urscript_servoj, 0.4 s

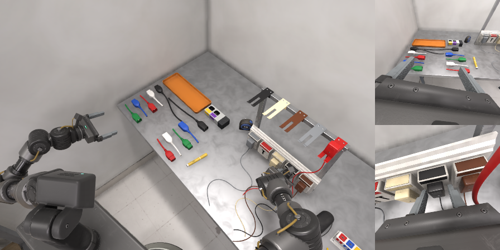R joints 87 24 -124 77 -32 -40 -30, 743 -276 89, 74 -16 -65, -22 -98 0, 50. L joints -38 48 55 140 -50 -16 -111, 404 470 268, 91 -16 -38, -25 -95 -19, 110. Torso joints 779. Camera 128 -306 1191, 42 41 -81, 62 -78 -7
servoj([1.5203, 0.4254, -2.1726, 1.3428, -0.5659, -0.6946, -0.5155]) # right
rq_move(139) # right
servoj([-0.6548, 0.8327, 0.9581, 2.4382, -0.8687, -0.2826, -1.9391]) # left
rq_move(0) # left
set_torso([0.779])

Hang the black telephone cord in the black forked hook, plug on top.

rq_move(234) # right
